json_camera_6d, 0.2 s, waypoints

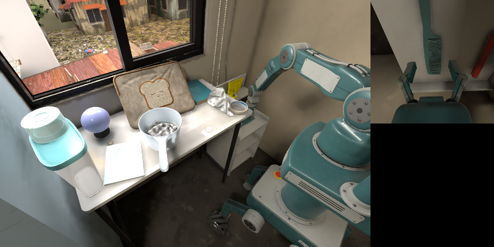R 434 -53 1224, 2 72 69, -59 -55 59, 56. Base. Camera 1311, -2 -72 -69
{"arm": {"position": [0.434, -0.053, 1.224], "rotation": [-0.809, 0.420, -0.411, -0.587, -0.553, 0.591], "gripper": 0.056}, "base": [0.000, 0.000, 0.000]}

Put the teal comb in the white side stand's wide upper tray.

{"arm": {"position": [0.432, -0.069, 1.208], "rotation": [-0.809, 0.420, -0.411, -0.587, -0.553, 0.591], "gripper": 0.056}, "base": [0.000, 0.000, 0.000]}
